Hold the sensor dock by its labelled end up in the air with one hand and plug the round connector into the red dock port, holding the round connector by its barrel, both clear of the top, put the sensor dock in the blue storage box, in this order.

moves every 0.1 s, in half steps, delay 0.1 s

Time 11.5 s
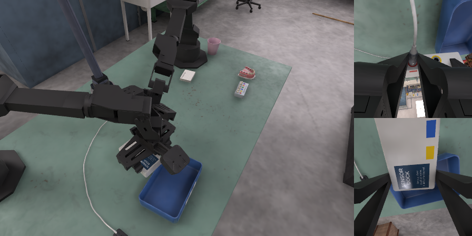C549 R481627323499600501568500573062 L477627344467581451580495440012

R513440558511514482500 L456456488
R514440559511514482500 L456456488
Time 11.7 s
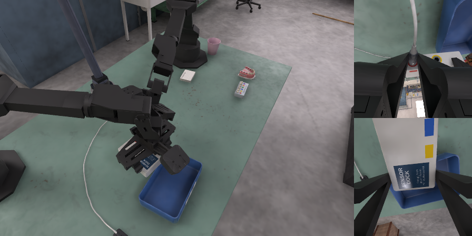C549 R481627323499600501569500572062 L476627344467581451579495439012

hold
R514442556 L461458489488504505500
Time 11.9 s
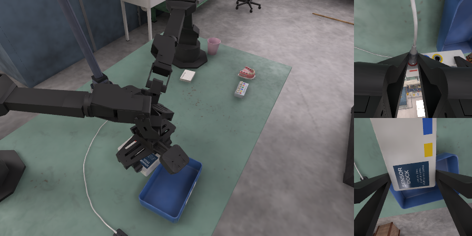C549 R481627324499600501570500572063 L475627344467581451579496439012

hold
hold
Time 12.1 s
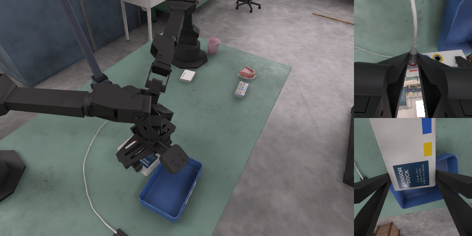C549 R481627324499600501570500572063 L475627344467581451579496439012

R510446542508510485500 L474464491488504505500
R508448528505506485500 L484470490490502503500
R506452516504504486500 L491474492491500502500
R504454505502502487500 L496480493494500502500
R504456499501500489500 L502484496496500501500
